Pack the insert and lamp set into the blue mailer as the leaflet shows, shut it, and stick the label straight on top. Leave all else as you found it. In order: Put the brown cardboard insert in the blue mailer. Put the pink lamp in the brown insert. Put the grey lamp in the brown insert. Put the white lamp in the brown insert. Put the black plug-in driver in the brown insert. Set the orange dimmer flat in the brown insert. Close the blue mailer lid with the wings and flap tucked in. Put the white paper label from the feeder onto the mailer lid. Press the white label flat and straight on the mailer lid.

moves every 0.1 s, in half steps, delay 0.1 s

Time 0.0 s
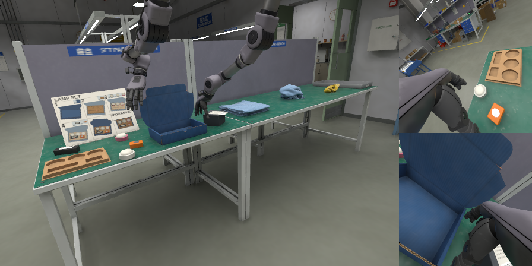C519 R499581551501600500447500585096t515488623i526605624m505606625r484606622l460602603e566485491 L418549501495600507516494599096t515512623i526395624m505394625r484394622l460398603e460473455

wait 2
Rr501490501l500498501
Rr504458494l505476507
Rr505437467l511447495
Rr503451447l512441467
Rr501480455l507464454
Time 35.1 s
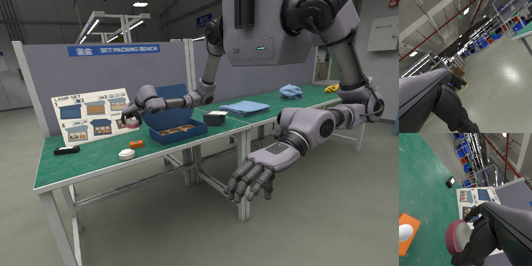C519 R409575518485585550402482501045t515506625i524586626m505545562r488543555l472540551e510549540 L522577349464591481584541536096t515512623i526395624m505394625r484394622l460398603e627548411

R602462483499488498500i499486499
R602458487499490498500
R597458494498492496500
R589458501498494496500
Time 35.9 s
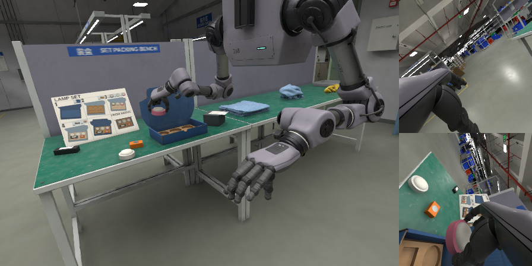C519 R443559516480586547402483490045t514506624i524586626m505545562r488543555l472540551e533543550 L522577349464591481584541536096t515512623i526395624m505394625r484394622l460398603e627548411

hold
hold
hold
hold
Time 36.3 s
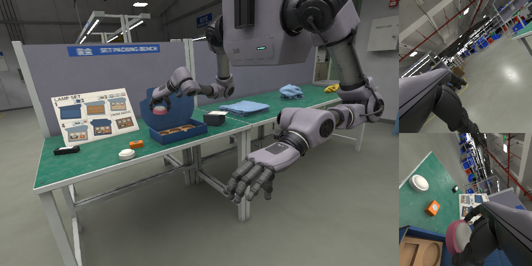C519 R444559516481586547402483490045t514506624i524586626m505545562r488543555l472540551e533543549 L522577349464591481584541536096t515512623i526395624m505394625r484394622l460398603e627548411

R500498500 B492499493
B477498482
B461497469
B449497460
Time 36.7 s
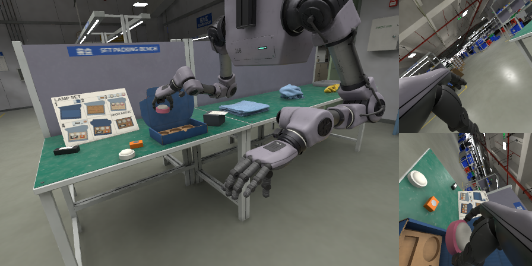C519 R453559526483586548402483495045t514506624i524586626m505545562r488543555l472540551e544543556 L523577355463591482585541532096t515512623i526395624m505394625r484394622l460398603e631548413

B443496455
B444496456
B451497461
B461498469
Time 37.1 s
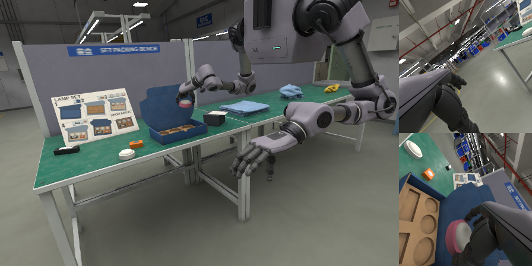C519 R483559553489586550402483508045t514506624i524586626m505545562r488543555l472540551e576543570 L530578375461591487589541521096t515512623i526395624m505394625r484394622l460398603e644548418

B477499481
hold
Rt503515500
hold
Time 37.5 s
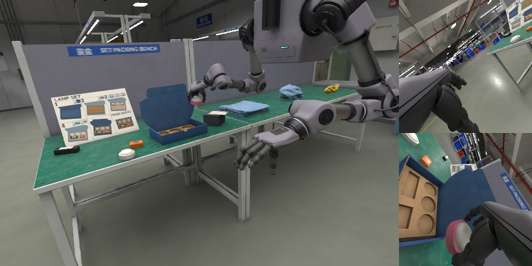C519 R490559558491586550402483511045t515506625i524586626m505545562r488543555l472540551e585543573 L532577379460591488589541518096t515512623i526395624m505394625r484394622l460398603e648548418

hold
hold
hold
hold
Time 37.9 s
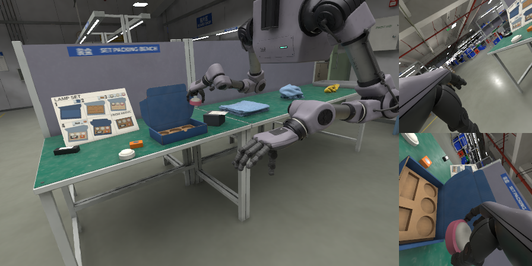C519 R490559558491586550402483511045t516506625i524586626m505545562r488543555l472540551e585543573 L532577379461591489589541518096t515512623i526395624m505394625r484394622l460398603e648548418

R490514498497506499500
R478532495495512498500
R464550488489516496500
R456560481489518494500t501515499
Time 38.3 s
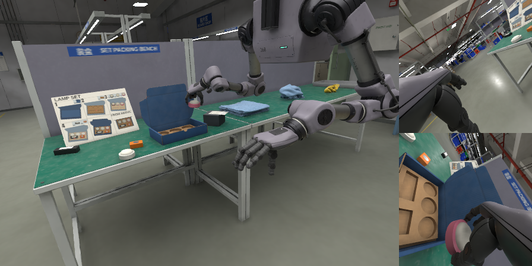C519 R486565557496588547403486519045t516506625i524586626m505545562r488543555l472540551e581549565 L532577379461591488589541518096t515512623i526395624m505394625r484394622l460398603e648548418

R454562477488518493500
R456560472489516492500
R467550482494512492500
R480536496499506494500
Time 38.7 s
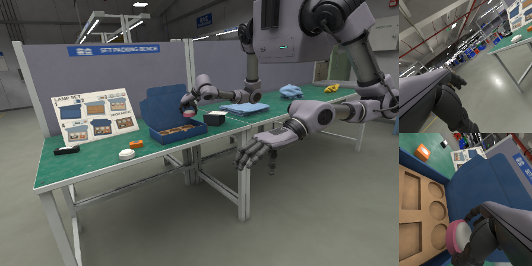C519 R478578552507591541405493531045t515506624i524586626m505545562r488543555l472540551e572557551 L532577379461591488589541518096t515512623i526395624m505394625r484394622l460398603e648548418

R493518503
hold
R500500500500500500500
hold
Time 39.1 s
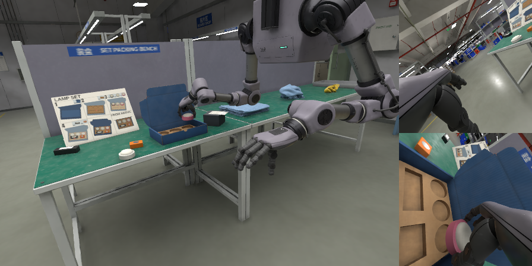C519 R477580553508591541405494532045t515506624i524586626m505545562r488543555l472540551e571557550 L532577379461591489589541518096t515512623i526395624m505394625r484394622l460398603e648548418

R499502503
R493516514502500499500
R488532526
R489544523503500501500
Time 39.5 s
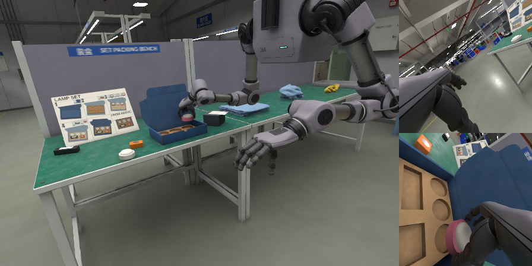C519 R476584555509590542405495532045t515506624i524586626m505545562r488543555l472540551e570556553 L532577379461591489589541518096t515512623i526395624m505394625r484394622l460398603e648548418

R495552513
R499548503
R500534500
R498526501
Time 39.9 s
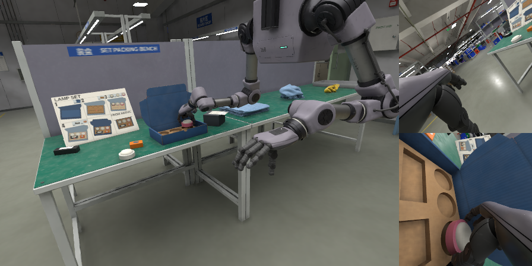C519 R475593557509590543405494532045t515506624i524586626m505545562r488543555l472540551e572556553 L532577379461591488589541518096t515512623i526395624m505394625r484394622l460398603e648548418

R500520500
R500512500
R500504500
hold
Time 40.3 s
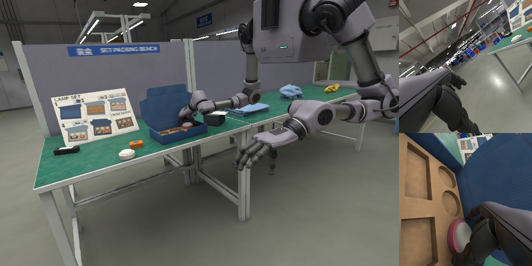C519 R475596557509590543405494532046t515505624i524587626m505545562r488543555l472540551e572556552 L532577379461591489589541518096t515512623i526395624m505394625r484394622l460398603e648548418

hold
Rt501507500i500493500
Rt500499500i500499500
Ri500501500
hold
Rt500499500i500501500
Ri500501500
Rt500495500i500505500m500500501r500500501
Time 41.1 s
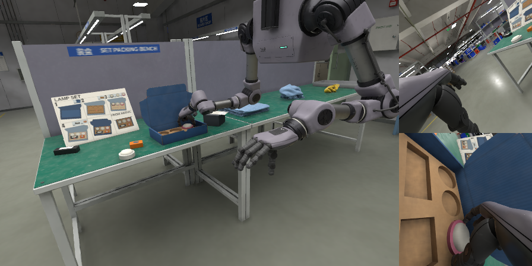C519 R475596557509590543405494532048t514504624i524589626m505545562r488543555l472540551e572556552 L532577379461591489589541518096t515512623i526395624m505394625r484394622l460398603e648548418

Rt501491500i501508500m500499505r500498505l500499504
Rt501490500i501510500m500498507r500497506l501498506
Rt501490499m500498507r500498507l501498506
Rt500493499i501508499m500500506r500499505l500499504
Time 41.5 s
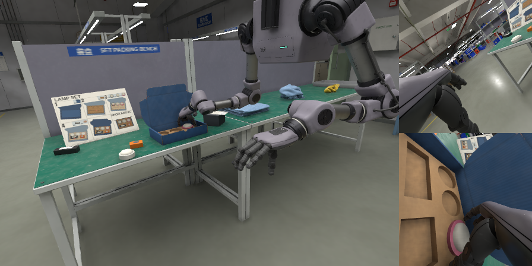C519 R475596557508590543405494532064t515492624i525600626m505543569r489540562l473538556e572556552 L532577379461591489589541518096t515512623i526395624m505394625r484394622l460398603e648548418

Rm500501504r500500504l500500503
Rm500501503l500500502
hold
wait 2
R500490500
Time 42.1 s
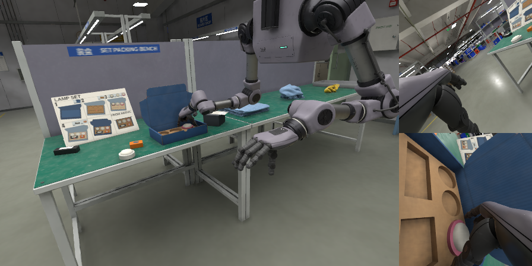C519 R475596557508590543405494532071t515488623i526605625m505544574r489540566l473538559e572556552 L532577379461591489589541518096t515512623i526395624m505394625r484394622l460398603e648548418

R501474497
R502454495
R505438491
R498432477495500504500
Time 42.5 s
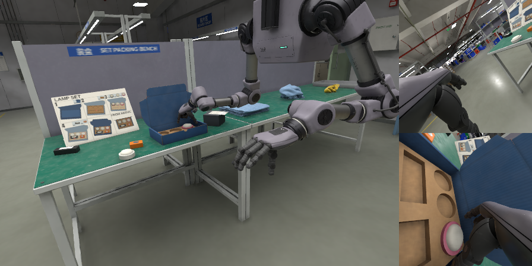C519 R475587556508590542405494532071t515488623i526605625m505544574r489540566l473538559e571556553 L532577379461591489589541518096t515512623i526395624m505394625r484394622l460398603e648548418

R480434457488498512500
R465436444482496517500
R457434441479494521500
R454428444480492523500
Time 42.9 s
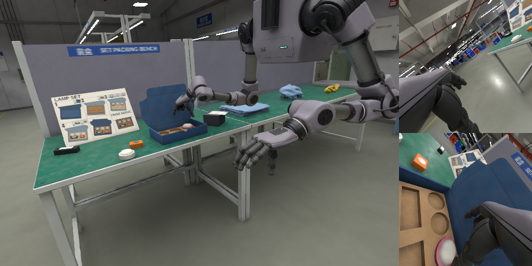C519 R467571544494595530406485530071t515488623i526605625m505544574r489540566l473538559e566558546 L532577379461591488589541518096t515512623i526395624m505394625r484394622l460398603e648548418

R451424452484488523500
R447418458488484521500
R444414465492480521500
R441416473498478519500
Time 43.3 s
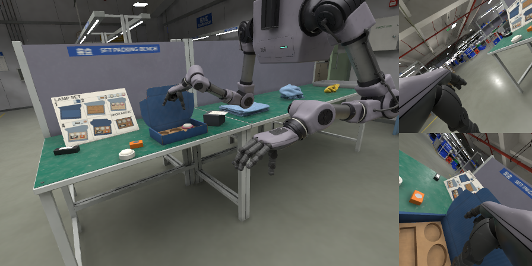C519 R457556535478595521406473521071t515488623i526605625m505544574r489540566l473538559e556559542 L532577379461591488589541518096t515512623i526395624m505394625r484394622l460398603e648548418

R441418477502474519500
R437416483507470519500
R436416490514468516500
R433418498521464512500
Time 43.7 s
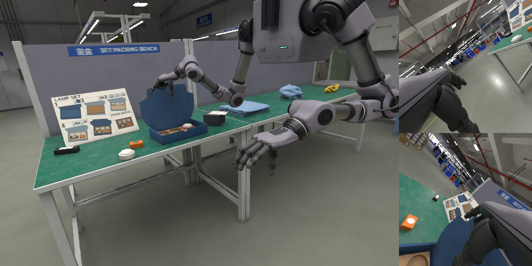C519 R443538532462590520408462500071t515488623i526605625m505544574r489540566l473538559e541555546 L532577379461591489589541518096t515512623i526395624m505394625r484394622l460398603e648548418

R430422506529460511500
R428430520535458508500
R429440531539458504500
R433452545543458498500
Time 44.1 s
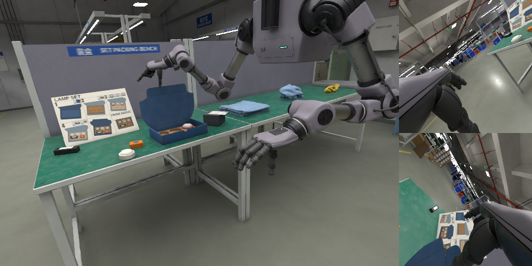C519 R428523536451582529415462464071t515488623i526605625m505544574r489540566l473538559e526544561 L532577379461591489589541518096t515512623i526395624m505394625r484394622l460398603e648548418

R436464561546456494500
R443482575545458488500
R449500588543458482500
R460520594535458479500
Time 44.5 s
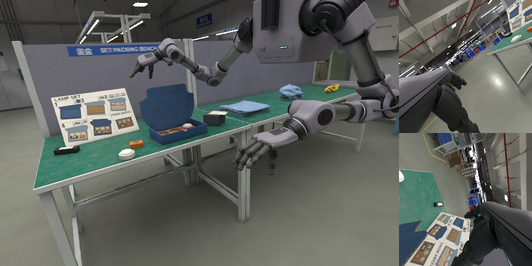C519 R415518551447576539429486430071t515488623i526605625m505544574r489540566l473538559e519525579 L532577379460591489589541518096t515512623i526395624m505394625r484394622l460398603e648548418

R473538599527460478500
R489558594518464478500
R502572581508468479500
R512584567500472480500
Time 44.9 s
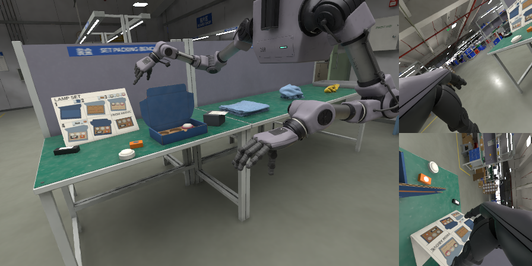C519 R412529570449578536451508413071t515488623i526605625m505544574r489540566l473538559e523508593 L532577379461591489589541518096t515512623i526395624m505394625r484394622l460398603e648548418

R520590557496476482500
R527596545492482482500
R534600535488486484500
R539600526485490487500
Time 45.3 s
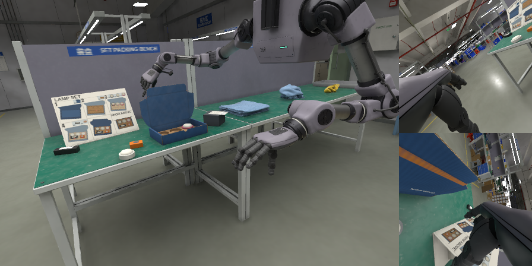C519 R418549579455586524465508407071t515488623i526605625m505544574r489540566l473538559e526505596 L532577379461591489589541518096t515512623i526395624m505394625r484394622l460398603e648548418

R542596520486492489500
R544590515487496491500
R541580512488498493500
R537570509489498492500
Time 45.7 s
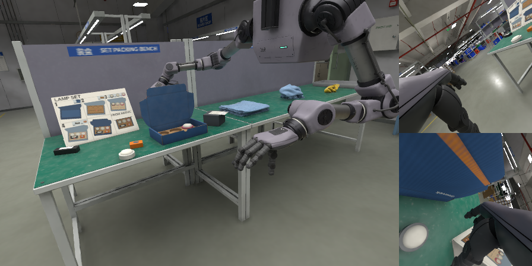C519 R427569582460590514468500405071t515488623i526605625m505544574r489540566l473538559e530507598 L532577379461591489589541518096t515512623i526395624m505394625r484394622l460398603e648548418

R536560505492500493500
R533552504493502494500
R534552506493502494500
R526542503494500496500
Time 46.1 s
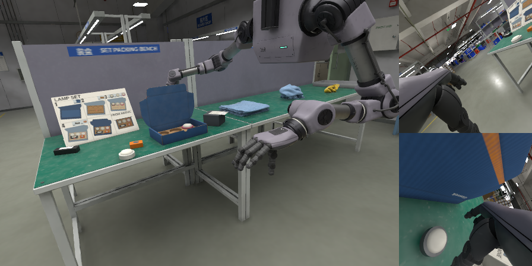C519 R434581583464593509468496405071t515488623i526605625m505544574r489540566l473538559e533510597 L532577379461591489589541518096t515512623i526395624m505394625r484394622l460398603e648548418

R512520501
R503504501499500498500
hold
hold
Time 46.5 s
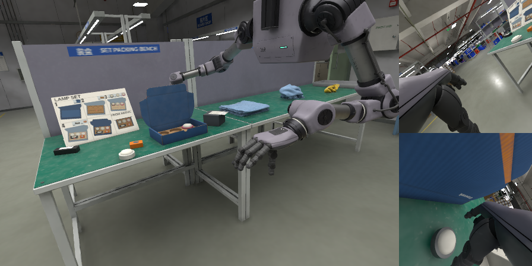C519 R436583584465593507468495405071t515488623i526605625m505544574r489540566l473538559e533511597 L532577379461591489589541518096t515512623i526395624m505394625r484394622l460398603e648548418

R496518500t500503501i500497501
R494540501t500504501i500495501
R493554499t500504501
R494554501t500505500i500495500
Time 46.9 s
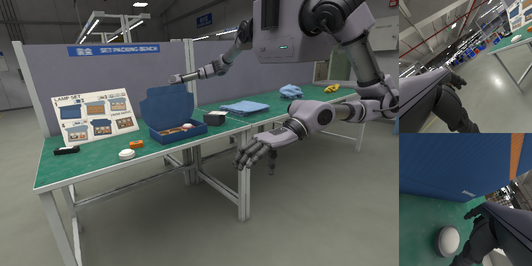C519 R435590584465593507468495405065t515492624i525600626m505544574r489540566l473538559e532518592 L532577379461591488589541518096t515512623i526395624m505394625r484394622l460398603e648548418

R492548502t500504501i500497501
R494536501t500509502i500492502m500500498r500500499l500500499
R498520501t500502500i500498500m500499500r500500501l500500501
R501508502t500505500i500495500m500500499r500500499l500500499
